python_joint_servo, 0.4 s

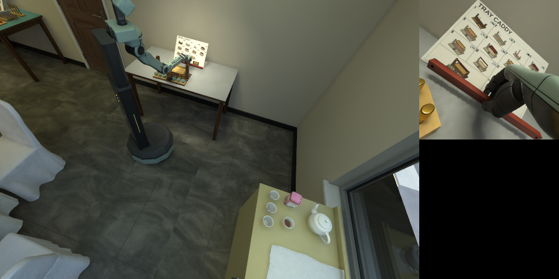R joints -21 36 56 16 -37 -19, 804 346 58, 29 19 -94, 79 51 34, 11, tips 19 42 148, 31 71 149, 7 71 149, -13 50 69. Torso joints 645. Base. Camera -365 -1428 1303, 43 42 -80, 79 -60 10
arm.servo_j([-0.373, 0.637, 0.975, 0.282, -0.646, -0.336])
arm.gripper.move(0.011)
arm.move_thumb(0.019, 0.042, 0.148)
arm.move_index(0.031, 0.071, 0.149)
arm.move_middle(0.007, 0.071, 0.149)
arm.move_ring(-0.013, 0.050, 0.069)
torso.move(0.645)
base.move(0.000, 0.000, 0.000)

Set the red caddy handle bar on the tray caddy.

arm.servo_j([-0.387, 0.483, 1.360, 0.216, -0.866, -0.248])
arm.gripper.move(0.000)
arm.move_thumb(0.023, 0.067, 0.138)
arm.move_index(0.029, 0.061, 0.146)
arm.move_middle(0.007, 0.059, 0.144)
arm.move_ring(-0.013, 0.051, 0.067)
